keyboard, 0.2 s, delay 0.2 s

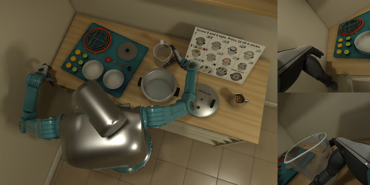R 112 1325 680, -90 42 12, 12 -3 99, 96, tips 15 -30 113, 21 123 113, 4 123 114. L -603 1193 493, -1 100 0, 28 0 -96, 96, tips 15 12 123, 21 -106 124, 4 -106 125. Base. Camera 1395, -5 95 30, 100 5 0

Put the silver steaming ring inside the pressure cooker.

R> d6 r5 s1
